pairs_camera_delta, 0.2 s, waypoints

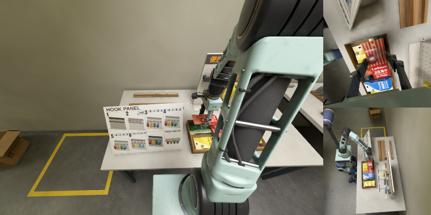R 247 62 679, 4 66 75, -7 -75 66, 67. Base. Camera 715, 0 -66 -75

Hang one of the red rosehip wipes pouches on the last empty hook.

position x=+0 y=+0 z=+0 rotation rx=+0.0 ry=+0.0 rz=-0.1 grip=-1 | base forward=-2 left=+0 turn_left=+0.0
